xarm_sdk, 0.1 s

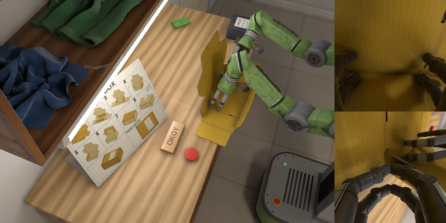R 591 -148 901, 21 82 -53, 0 55 84, 0, tips 19 -4 145, 18 5 146, -18 5 145, -18 -4 145. L 596 42 880, 21 -3 -98, 4 100 -2, 97, tips 18 56 147, 18 -57 146, -18 -57 147, -18 56 147. Base. Camera 472 967 1999, 22 -55 -81, -92 -38 0
right.set_servo_cartesian([590.8, -148.0, 900.8, 122.4, 6.6, 169.6])
right.set_gripper_position(0)
right.move_thumb(18.7, -4.4, 145.3)
right.move_index(18.4, 4.7, 145.9)
right.move_middle(-18.4, 5.1, 145.2)
right.move_ring(-18.4, -4.1, 145.4)
left.set_servo_cartesian([596.0, 41.8, 879.6, -178.8, 12.0, 178.1])
left.set_gripper_position(657)
left.move_thumb(18.1, 56.0, 147.0)
left.move_index(18.4, -57.4, 145.9)
left.move_middle(-18.4, -56.7, 146.5)
left.move_ring(-18.4, 56.0, 146.6)
base.move(0.0, 0.0, 0.0)

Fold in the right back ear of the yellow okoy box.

right.set_servo_cartesian([576.6, -115.7, 908.2, 124.9, 5.6, 172.1])
right.move_thumb(18.6, 26.9, 122.1)
right.move_index(18.4, -38.9, 108.3)
right.move_middle(-18.4, -36.9, 110.0)
right.move_ring(-18.4, 38.0, 109.1)
left.set_servo_cartesian([595.5, 43.3, 868.0, -180.0, 11.9, 178.9])
left.set_gripper_position(637)
left.move_thumb(18.8, 56.1, 147.2)
left.move_index(18.4, -54.4, 147.1)
left.move_middle(-18.4, -55.4, 146.6)
left.move_ring(-18.4, 55.4, 146.4)
